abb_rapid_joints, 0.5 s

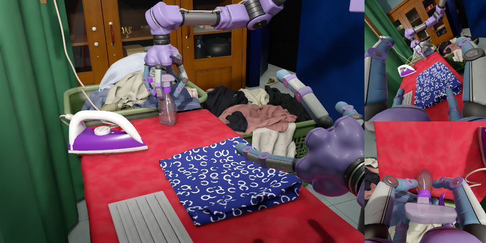R joints 9 52 84 90 -117 83, 501 -609 121, 0 0 -100, 67 -75 0, 59, tips 0 -41 178, 38 1 178, 0 38 178, -38 1 178. L joints 43 3 34 -152 146 122, 604 46 220, -34 -94 0, -91 33 26, 195, tips 0 110 179, 110 0 179, 0 -110 179, -110 0 179. Camera 1121 437 491, -51 -77 -37, -82 56 -4
T_ROB_R: MoveAbsJ [8.7,51.7,84.2,90.2,-117.1,83.0], vmax, fine, tool0;
T_ROB_R: g_MoveTo 58.8;
T_ROB_R: Set_thumb [0.0,-40.6,178.0];
T_ROB_R: Set_index [38.1,0.6,178.3];
T_ROB_R: Set_middle [0.1,37.8,178.2];
T_ROB_R: Set_ring [-38.2,0.8,178.3];
T_ROB_L: MoveAbsJ [42.7,3.1,33.7,-152.1,146.4,121.6], vmax, fine, tool0;
T_ROB_L: g_MoveTo 195.4;
T_ROB_L: Set_thumb [0.0,109.9,178.8];
T_ROB_L: Set_index [109.8,0.0,178.8];
T_ROB_L: Set_middle [0.3,-110.0,178.9];
T_ROB_L: Set_ring [-109.8,0.0,178.8];

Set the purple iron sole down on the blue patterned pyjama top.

T_ROB_R: g_MoveTo 90.2;
T_ROB_R: Set_thumb [0.0,-54.7,178.9];
T_ROB_R: Set_index [54.6,-0.1,179.3];
T_ROB_R: Set_middle [0.1,55.4,178.5];
T_ROB_R: Set_ring [-56.0,0.2,178.4];
T_ROB_L: Set_thumb [0.0,109.8,178.8];
T_ROB_L: Set_index [109.9,0.0,178.8];
T_ROB_L: Set_middle [0.5,-109.4,178.6];
T_ROB_L: Set_ring [-109.9,0.0,178.8];
